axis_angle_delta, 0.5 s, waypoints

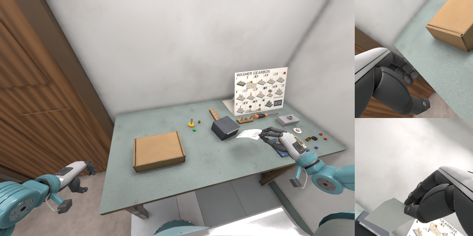R 363 -457 188, 81 22 -55, 53 14 84, 0, tips 15 41 123, 21 50 124, 4 53 124. L 355 279 131, 0 0 -100, -98 18 0, 42, tips 15 -18 124, 21 -75 125, 4 -75 125. Base. Head -12 45. Camera 127 -18 628, 69 -15 -71, -22 -98 0

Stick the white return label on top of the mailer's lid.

right position: 3.1 9.5 2.0; rotation: 0.38 -0.92 -0.08 0.6; thumb: 0.3 1.5 -0.6; index: -0.1 -1.1 -0.5; middle: 0.0 -0.4 -0.2
left position: 0.0 0.0 -0.1; gripper: 4.2; thumb: 0.0 0.1 0.0; index: 0.0 -0.1 0.0; middle: 0.0 0.0 0.0
base: 0.0 0.1 0.0
head: -0.1 0.0
